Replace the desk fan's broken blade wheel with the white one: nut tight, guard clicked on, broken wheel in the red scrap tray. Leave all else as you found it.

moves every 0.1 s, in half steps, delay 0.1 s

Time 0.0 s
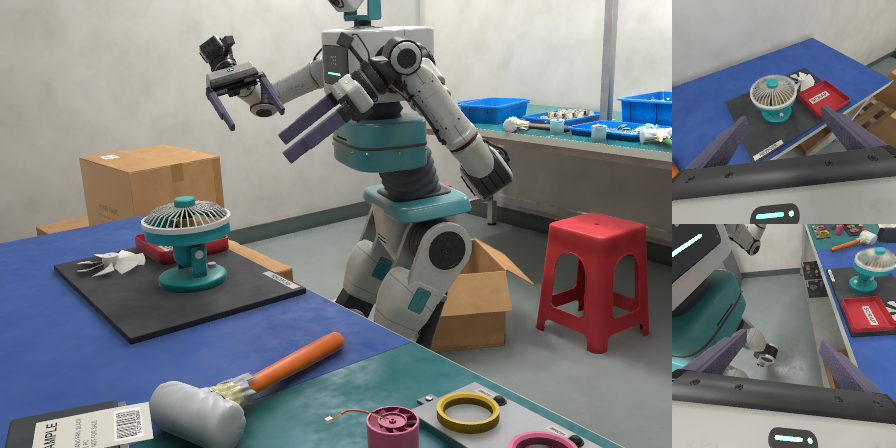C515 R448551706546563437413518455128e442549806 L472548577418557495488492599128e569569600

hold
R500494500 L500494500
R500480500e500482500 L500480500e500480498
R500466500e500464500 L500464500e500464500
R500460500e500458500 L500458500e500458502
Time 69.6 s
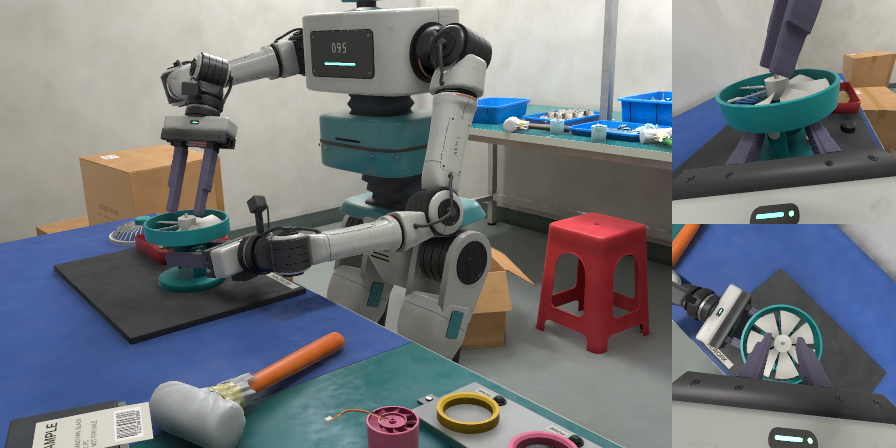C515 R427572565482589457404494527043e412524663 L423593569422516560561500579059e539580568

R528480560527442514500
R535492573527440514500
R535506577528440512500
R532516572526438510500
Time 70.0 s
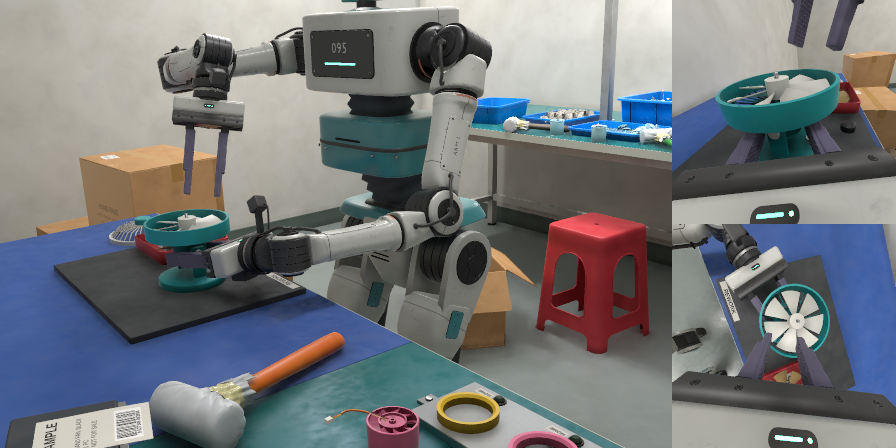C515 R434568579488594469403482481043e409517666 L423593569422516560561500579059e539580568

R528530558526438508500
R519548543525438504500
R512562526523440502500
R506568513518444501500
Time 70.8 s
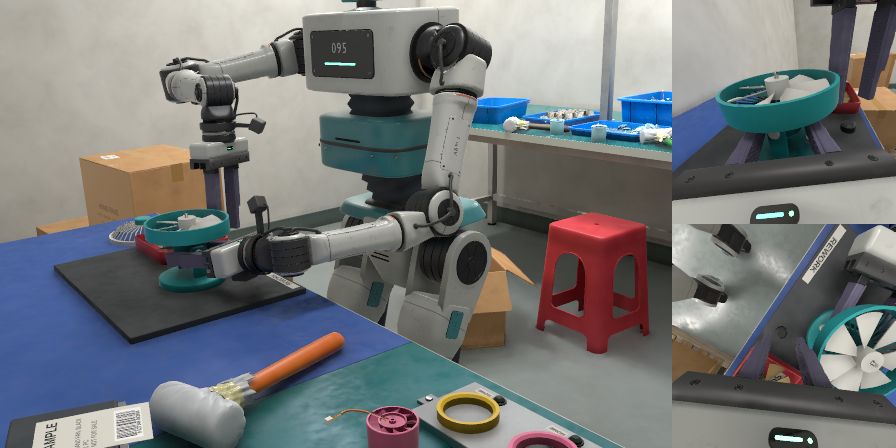C515 R440592592499600495457495410043e410522665 L423593569422516560561500579059e539580568

R500534502508472499500
R500514500
hold
hold
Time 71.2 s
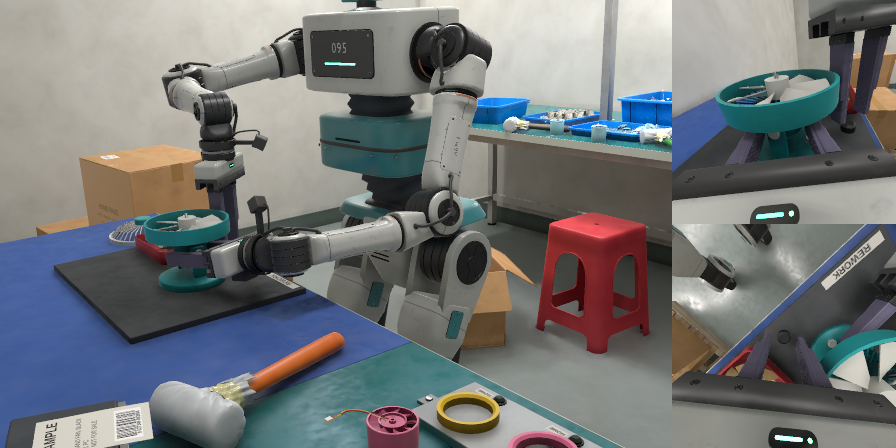C515 R440598593500600500473501404043e412525662 L423593569422516560561500579059e539580568

R498514500
R498528500
R498532500500500502500
R500528500
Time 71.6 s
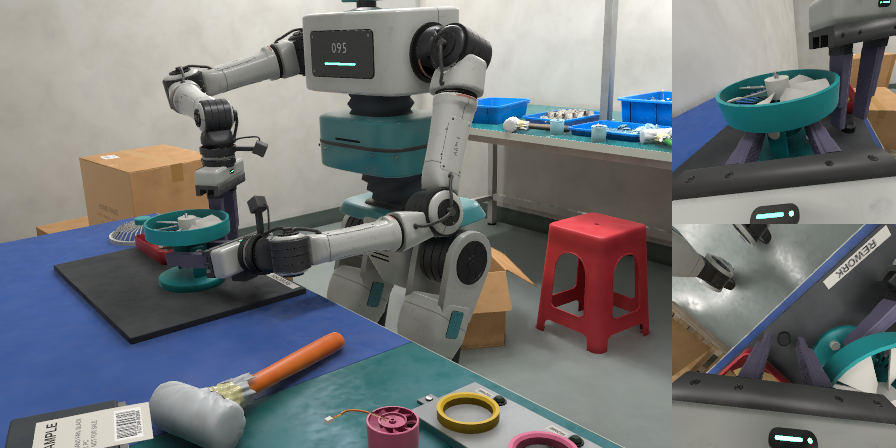C515 R440601593500600500472500404043e412527662 L423593569422516560561500579059e539580568

R500518500
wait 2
R500500500500500500460
R500500500500500500460
R500500500500500500460
hold
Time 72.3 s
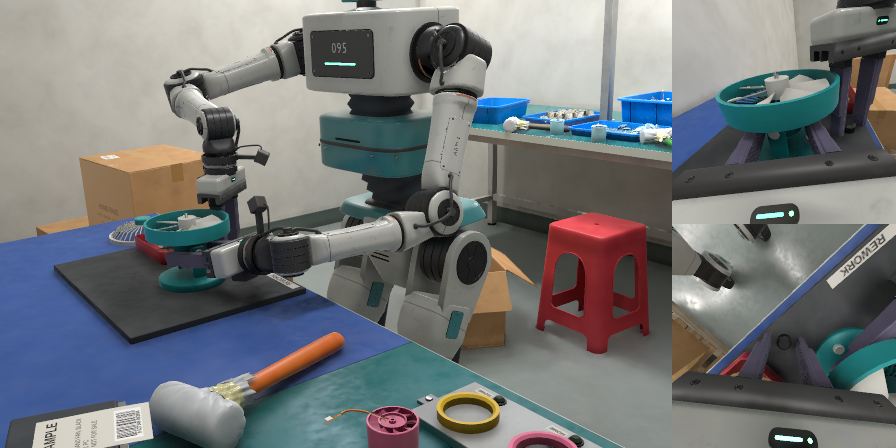C515 R440605593499600500472500404043e413528662 L423593569422516560561500579059e539580568

hold
R500500500500500500474
hold
hold
R498500498
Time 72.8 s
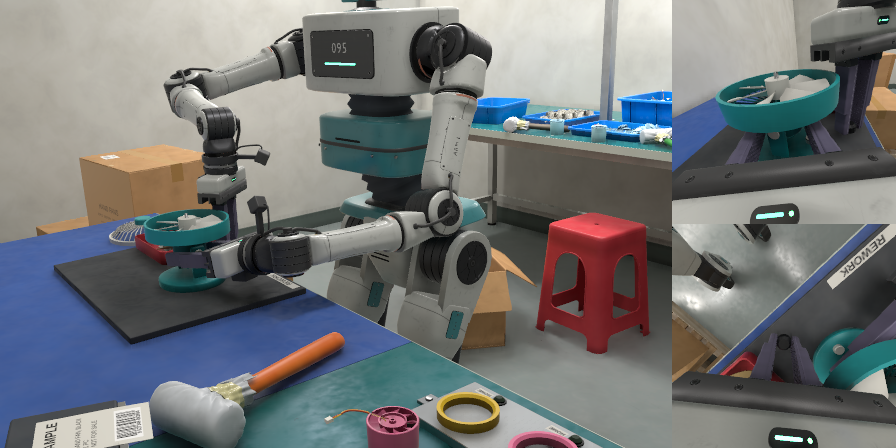C515 R440605593499600500472500404024e413528662 L423593569422516560561500579059e539580568

hold
hold
hold
R500472500500482500500
R500442500500464500500
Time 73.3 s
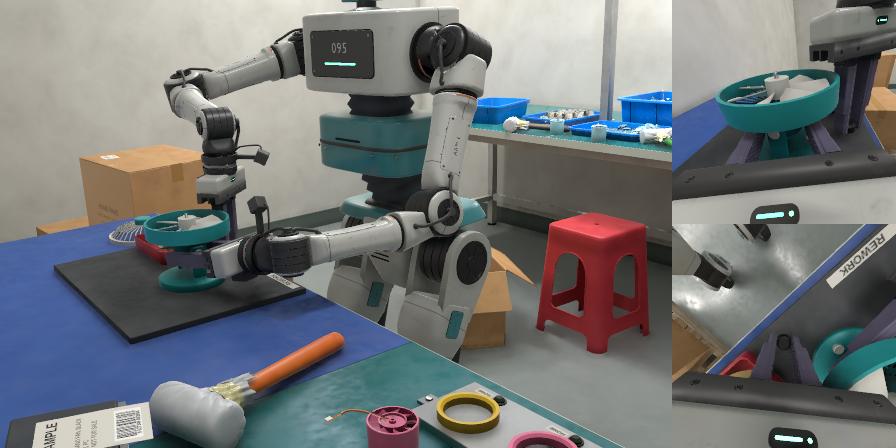C515 R440605593499600500472500404024e413528662 L423593569422516560561500579059e539580568

R500420500500450498500
R500406500502440498500
R500398500502436500500
R501402496502436500500
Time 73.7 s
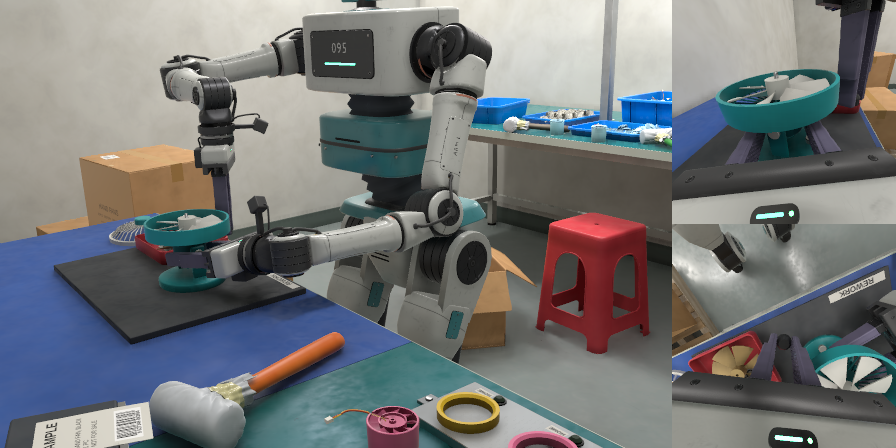C515 R439588593500600500508500400024e411519663 L423593569422516560561500579059e539580568

R493418481502434500500
R482436463500434500500
R469462438500434500500
R462486417500434500500
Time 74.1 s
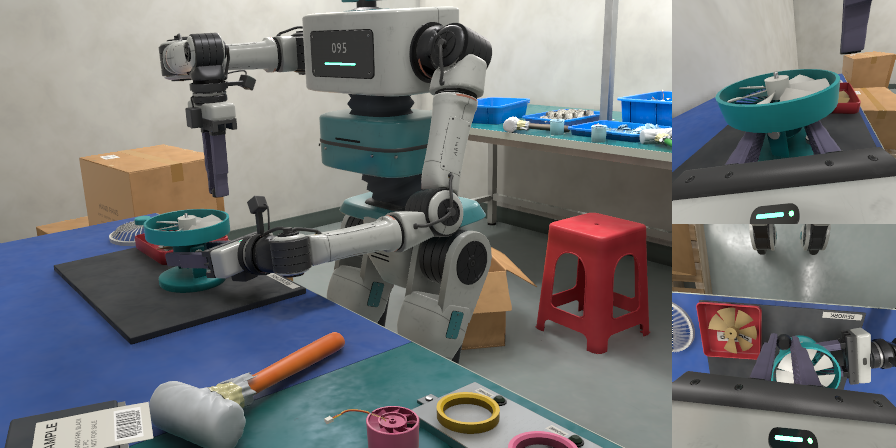C515 R438569589500600500556500417024e412509659 L423593569422516560561500579059e539580568

R456498408500436500500
R457504412498438502500
R469516438496448503500
R482526466496462503500
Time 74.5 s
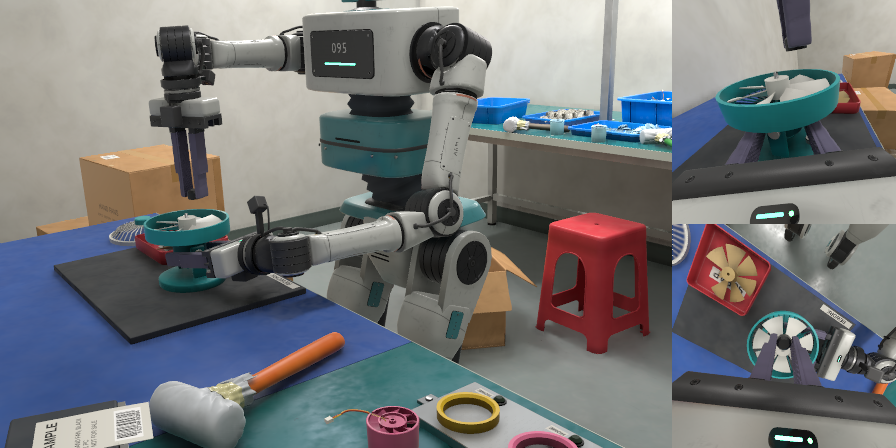C515 R429567570501600501588500453024e423507644 L423593569422516560561500579059e539580568

R489522486498480502500
hold
hold
hold
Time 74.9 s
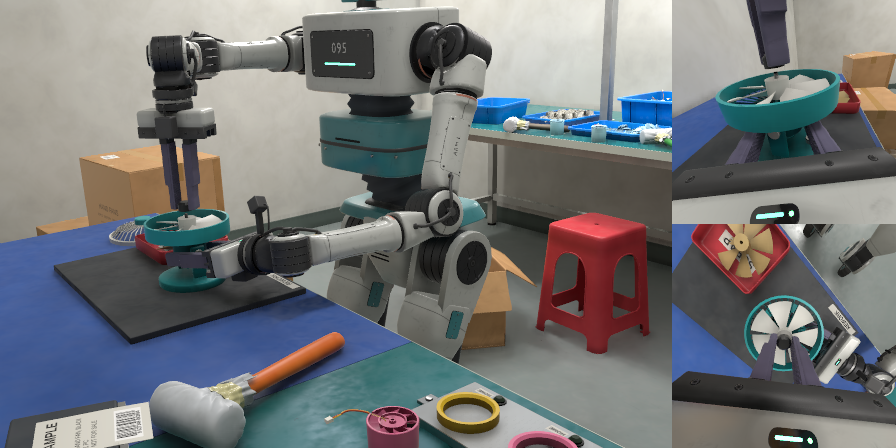C515 R427571566500600500595500470024e426509640 L423593569422516560561500579059e539580568

R500506500
R500512500
R500512500
R500510500500508500500
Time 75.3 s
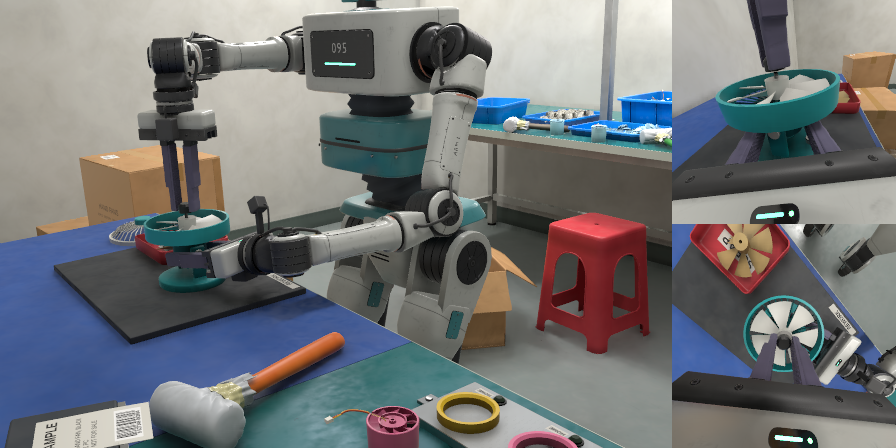C515 R427572566499600500595501469024e425509641 L423593569422516560561500579059e539580568

R500506500500546500500
R500504500500586500500
R500502498500604500500
R500502500500608500500
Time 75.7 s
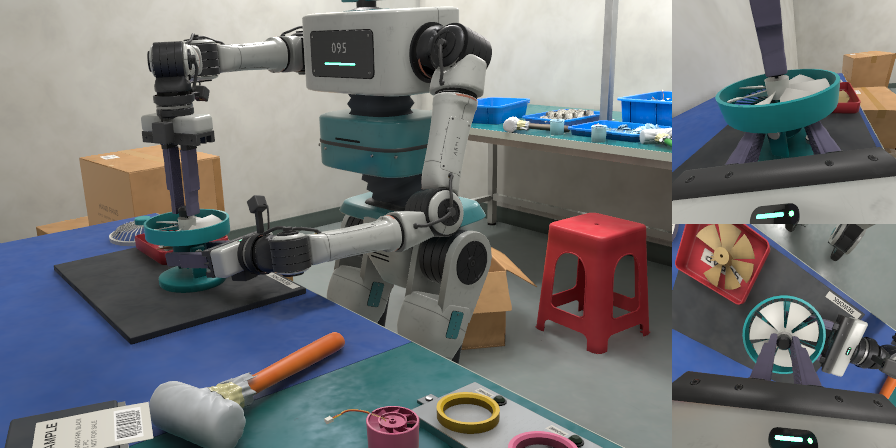C515 R427573566500600500579500439024e425510641 L423593569422516560561500579059e539580568

R500502500500610500500
R500502500500610500500
R500502500498610500500
R500502500498610500500
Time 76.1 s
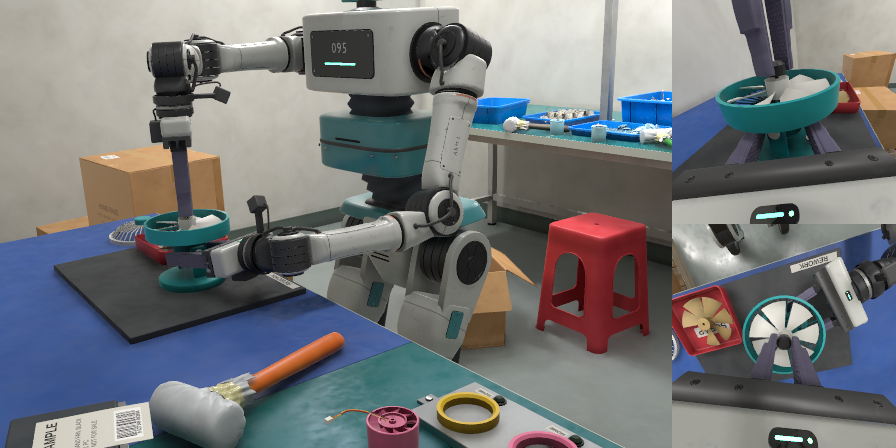C515 R427573566500600500508500400024e425510640 L423593569422516560561500579059e539580568

R500502500500608502500
R500502500500608502500
R500502500498610502500
R500502500498610500500
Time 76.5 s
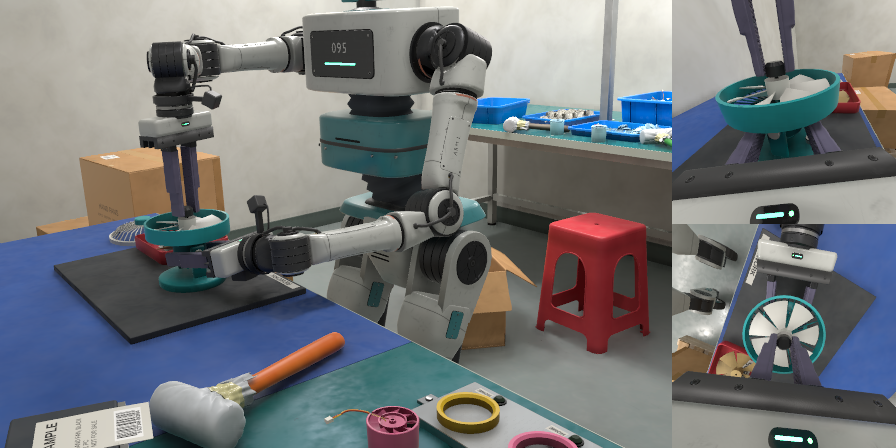C515 R427573566500600500432500427024e426510640 L423593569422516560561500579059e539580568

R500502500500610500500
R500502500500610502500
R500502500500608502500
R500502500500608502500
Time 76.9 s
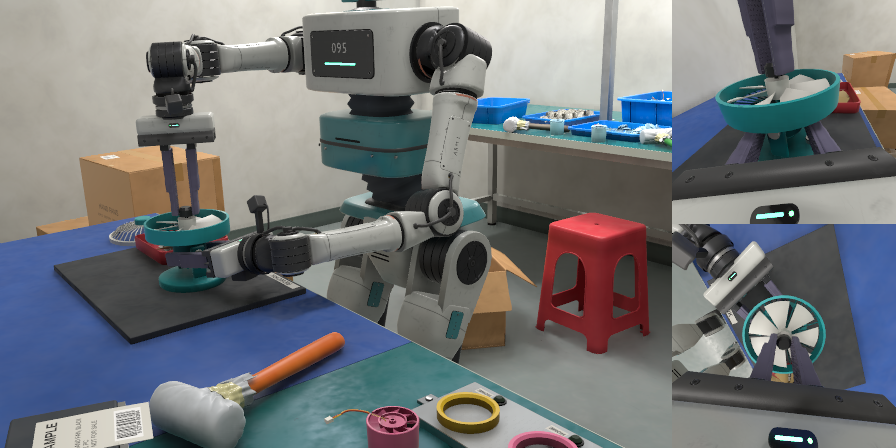C515 R427573566500600500400500503024e425510640 L423593569422516560561500579059e539580568

R500502500500610502500
R500502500500610502500
R500502500500608502500
R500502500500608502500
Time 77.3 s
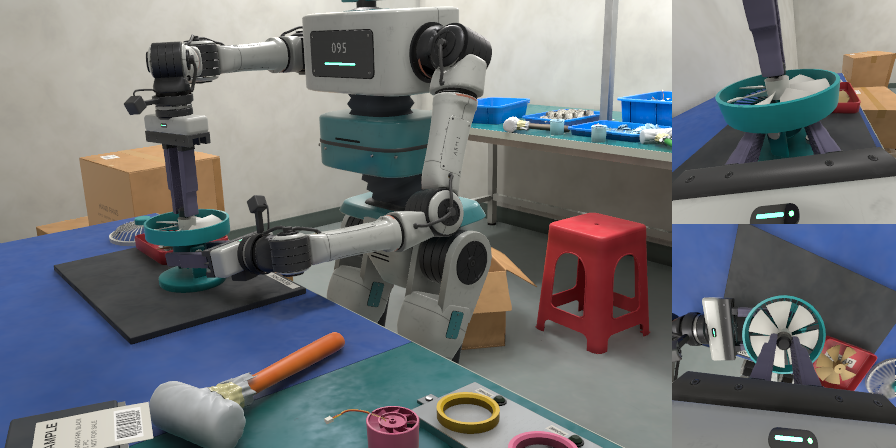C515 R427574566500600500427500569024e425511641 L423593569422516560561500579059e539580568

R500502500500610502500
R500502500500610502500
R500502500500610500500
R500502500500610500500
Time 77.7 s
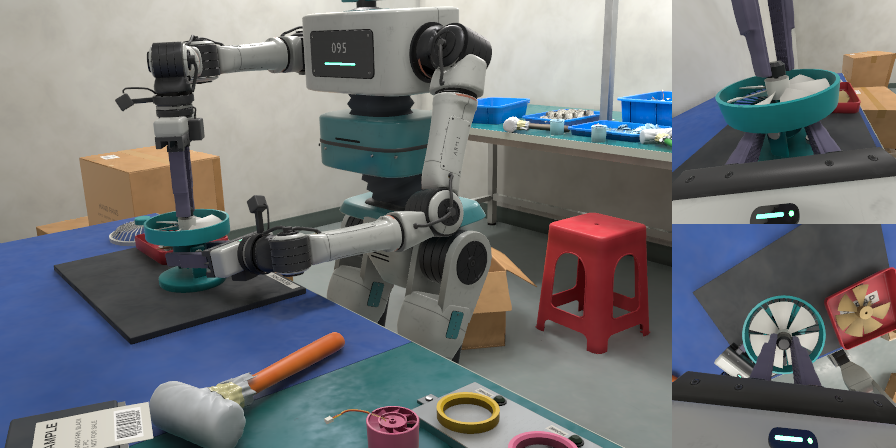C515 R427574566500600500502500600024e425511641 L423593569422516560561500579059e539580568

R500502500500608500500
R500502500500602500500
R500502500500564500500
hold
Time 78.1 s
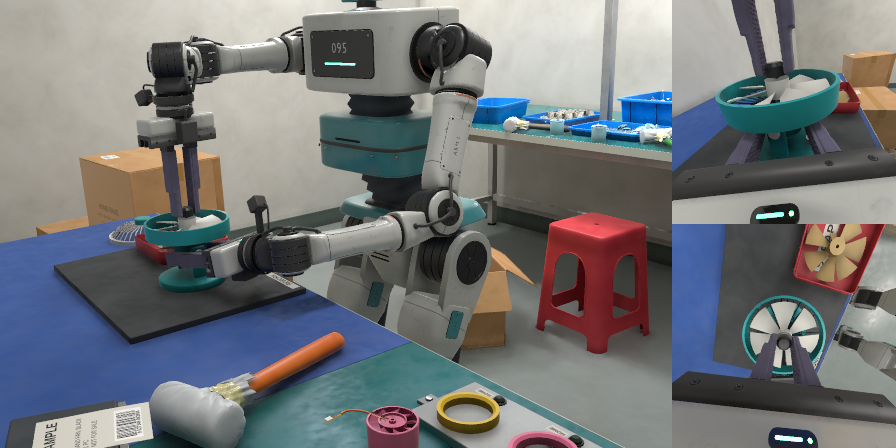C515 R427574566500600500581500559024e425511641 L423593569422516560561500579059e539580568

hold
hold
R500502498500500500510
R500502498500500500509
hold
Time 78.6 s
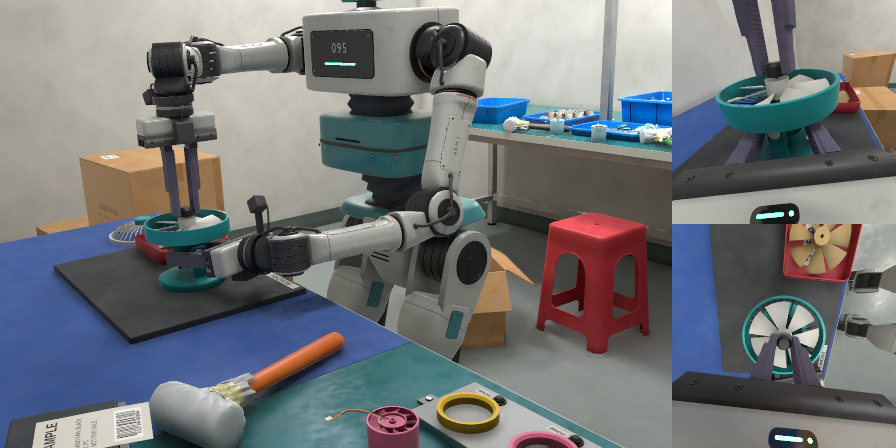C515 R427574566500600500586500552024e425511641 L423593569422516560561500579059e539580568

hold
R500500500500476500500
R500500500500432500500
R498498500500404500500
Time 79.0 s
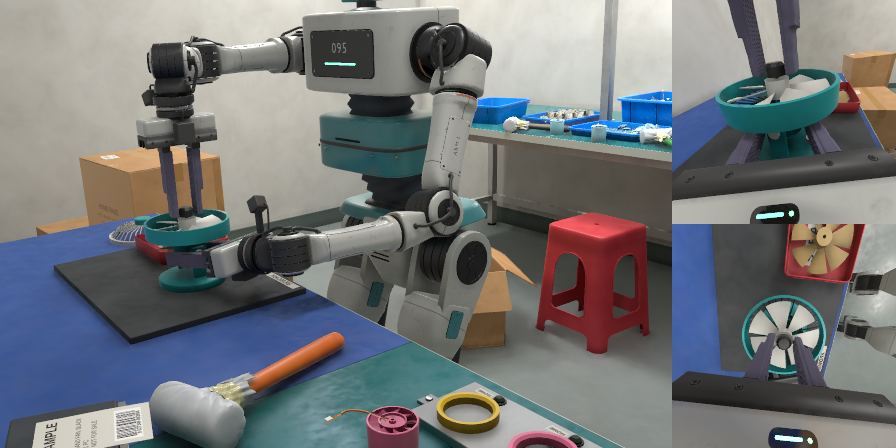C515 R427574566500600500584500554033e425511641 L423593569422516560561500579059e539580568

R498500500500394500500
R500500500500392500500
R500500498500394500500
R500500498500394500500
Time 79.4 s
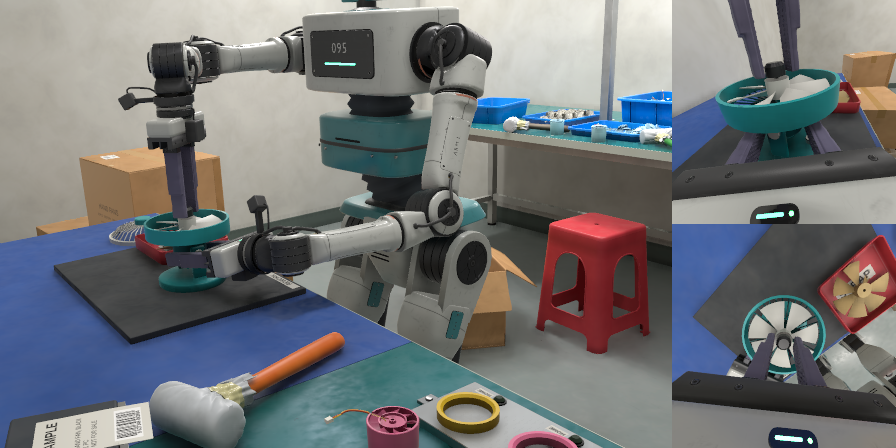C515 R427574566500600500518500598033e425511641 L423593569422516560561500579059e539580568

R500500500500392500500
R500500500500392500500
R498502500502394500500
R500502500502394500500
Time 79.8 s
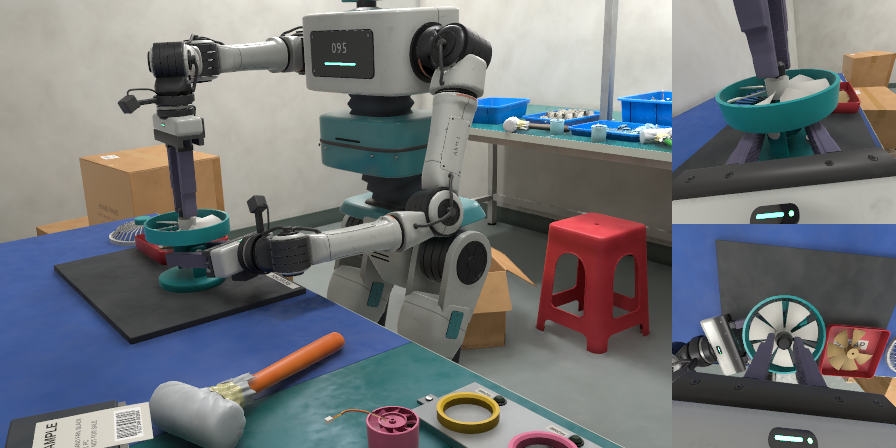C515 R427574566500600500440500580033e425510641 L423593569422516560561500579059e539580568

R500500500500392500500
R500500500500392500500
R498500498500394500500
R500500498500394498500
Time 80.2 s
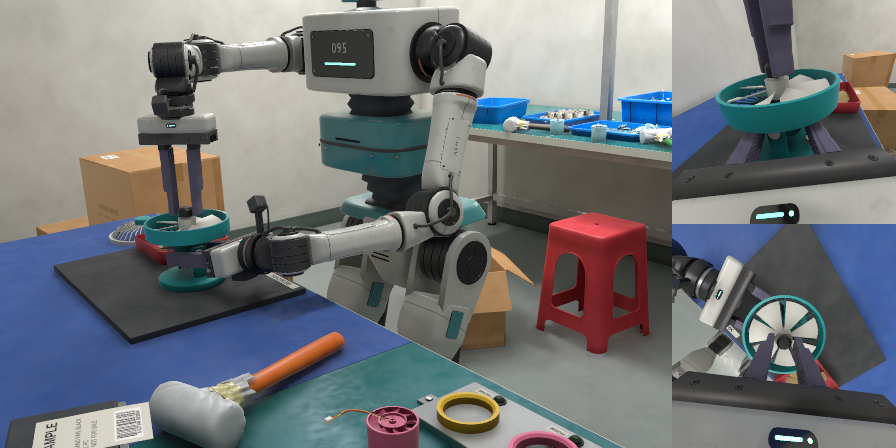C515 R427574566499600500401499511033e425510641 L423593569422516560561500579059e539580568

R500500500502394498500
R500500500502392500500
R500500498500392500500
R500500498500394500500
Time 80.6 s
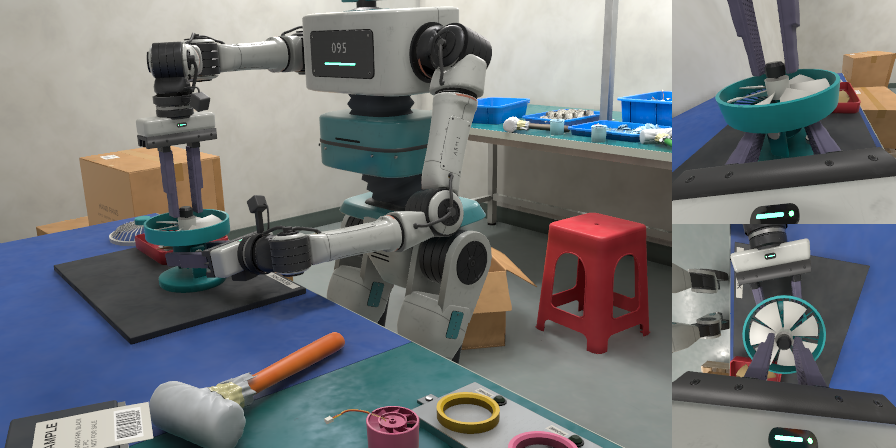C515 R427574566500600500424500435033e425510640 L423593569422516560561500579059e539580568

R498500500500394500500
R500500500500392500500
R500500500500392500500
R500502500502394500500
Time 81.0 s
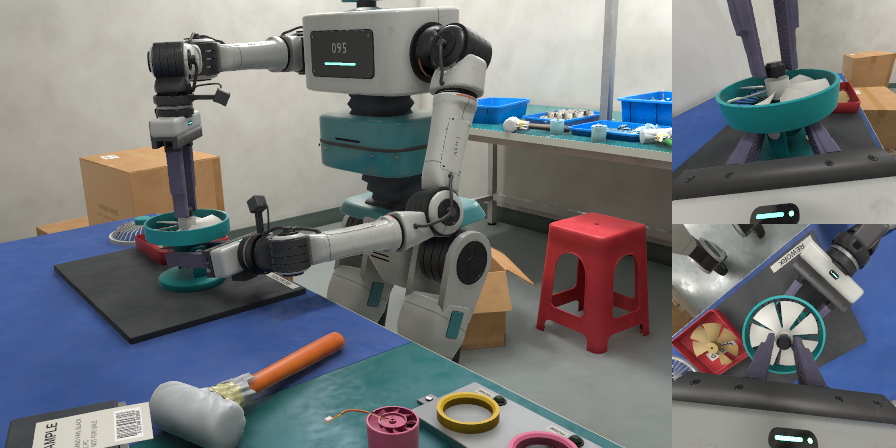C515 R427573566500600500496500400033e425509641 L423593569422516560561500579059e539580568

R498502500502394500500
R500500498500392500500
R500500498500392500500
R498500500502418500500
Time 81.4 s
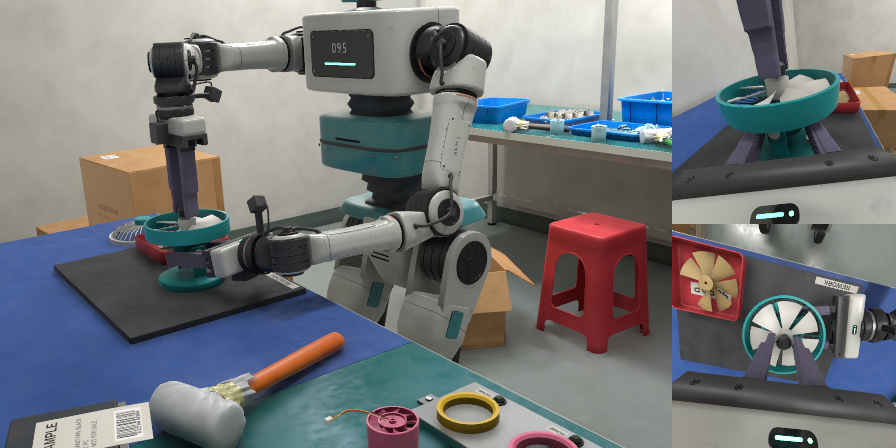C515 R427574566500600500570500429033e425509641 L423593569422516560561500579059e539580568

R500500500502462500500
hold
hold
R498500500500500500467
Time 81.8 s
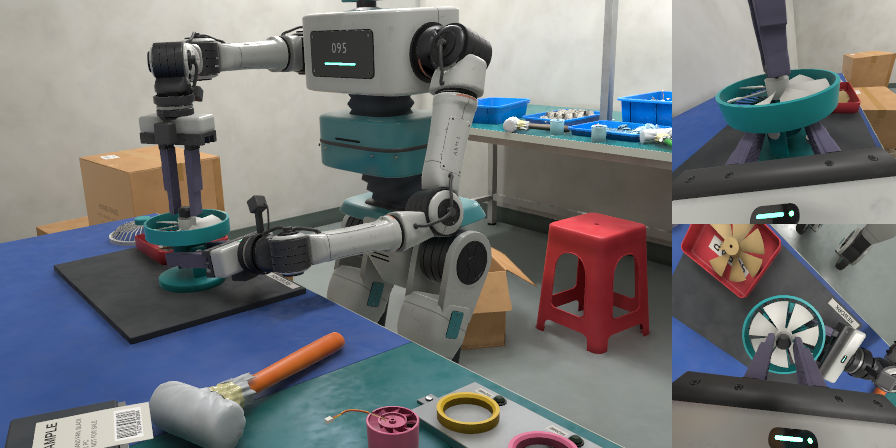C515 R427574566500600501591501459033e426509640 L423593569422516560561500579059e539580568

hold
hold
hold
hold
hold
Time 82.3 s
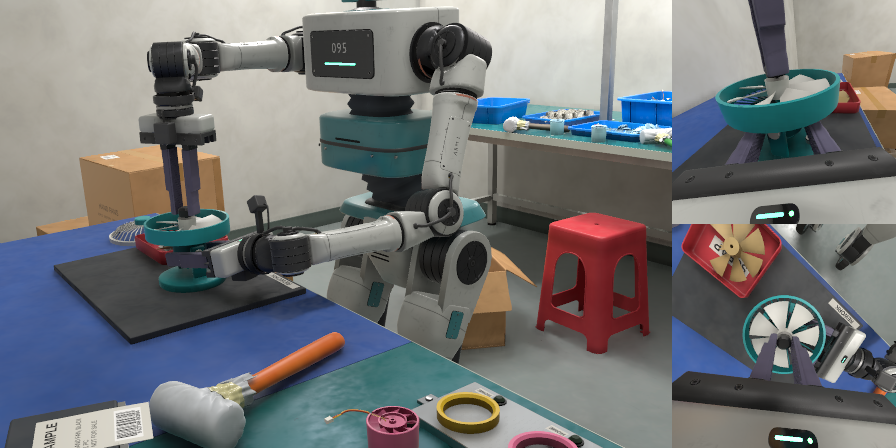C515 R427573566500600500592501460025e426509640 L423593569422516560561500579059e539580568

R500502498500524500500
R500502498498568500500
R500502498498598500500
R500502500500606500500
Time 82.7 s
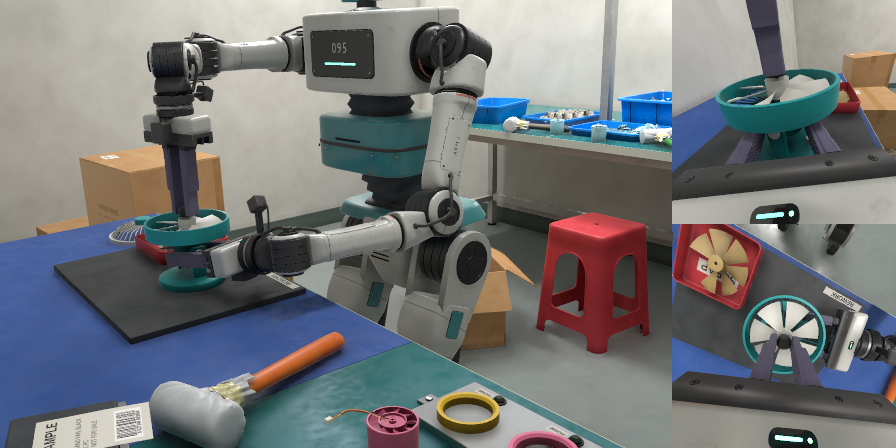C515 R427573566500600500573500431025e425509640 L423593569422516560561500579059e539580568

R500502500500606500500
R500502498498606500500
R500502498500608500500e500510502
R500502498500608500500
